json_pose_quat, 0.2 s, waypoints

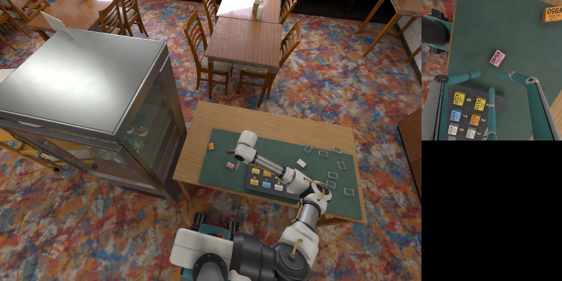R 489 -66 84, -1 -1 -100, 97 -23 0, 45, tips 0 -38 200, 21 12 200, -21 12 200. Base. Camera 49 8 1128, 47 11 -88, 23 -97 0
{"arm": {"position": [0.489, -0.066, 0.084], "rotation": [0.002, 0.785, 0.619, -0.005], "gripper": 0.045, "thumb": [0.000, -0.038, 0.200], "index": [0.021, 0.012, 0.200], "middle": [-0.021, 0.012, 0.200]}, "base": [0.000, 0.000, 0.000]}

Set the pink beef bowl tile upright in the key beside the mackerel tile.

{"arm": {"position": [0.500, -0.024, 0.067], "rotation": [-0.001, 0.795, 0.606, 0.001]}}
